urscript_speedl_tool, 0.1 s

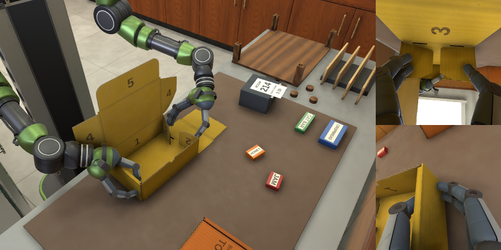R -145 684 471, 70 64 -32, -62 33 -71, 6, tips 0 -15 143, 12 5 143, -12 12 145. L -15 664 689, -52 63 -58, 74 0 -67, 92, tips 0 55 146, 12 -54 147, -12 -54 147. Base. Camera 733, 0 68 73, 100 0 0

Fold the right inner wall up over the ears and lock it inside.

speedl(in_tool([0.000, 0.000, 0.000, 0.00, 0.00, 0.00]), a=5) # right
rq_move(254) # right
set_thumb([0.000, 0.000, 0.000]) # right
set_index([0.000, 0.000, 0.000]) # right
set_middle([0.000, 0.000, 0.000]) # right
speedl(in_tool([-0.080, 0.002, 0.098, -0.01, 0.04, 0.00]), a=5) # left
rq_move(47) # left
set_thumb([0.000, 0.014, 0.001]) # left
set_index([0.000, 0.000, 0.000]) # left
set_middle([0.000, 0.000, 0.000]) # left
set_base([0.000, 0.000, 0.00])
